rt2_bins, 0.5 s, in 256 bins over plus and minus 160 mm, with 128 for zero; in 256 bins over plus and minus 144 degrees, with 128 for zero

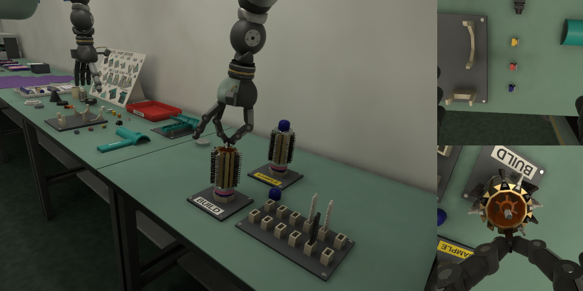R 443 -263 159, -6 9 -99, -57 82 11, 0, tips 0 -9 145, 23 78 145, 0 7 147, -23 78 145. L 402 437 182, 0 0 -100, 0 -100 0, 126, tips 0 76 145, 23 -74 147, 0 -74 147, -23 -74 147. Base. Camera -48 -697 404, 67 64 -38, 70 -71 4

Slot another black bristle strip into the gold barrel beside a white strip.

0 128 128 126 128 128 128 255 128 122 130 128 128 128 128 137 132 128 128 128 128 128 128 128 128 128 0 128 128 128 128 128 128 128 128 128 128 128 128 128 128 128
